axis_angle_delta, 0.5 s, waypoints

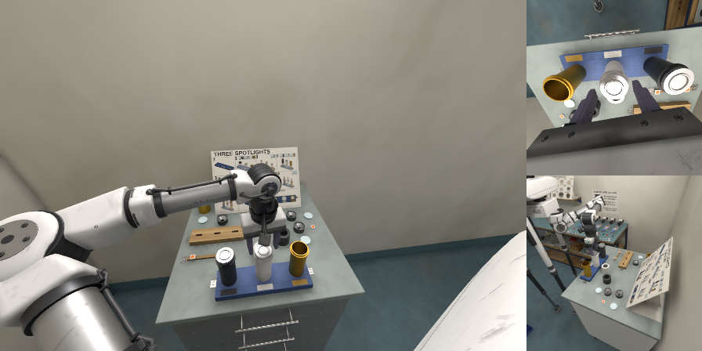R 535 -205 1053, 0 0 -100, 25 97 0, 63. Base. Camera 249 -44 1487, 75 -42 -51, -49 -87 0

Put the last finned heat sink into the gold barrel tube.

position: -0.1 0.0 2.0; rotation: -1.00 -0.03 -0.02 0.1
base: 0.0 0.0 0.0
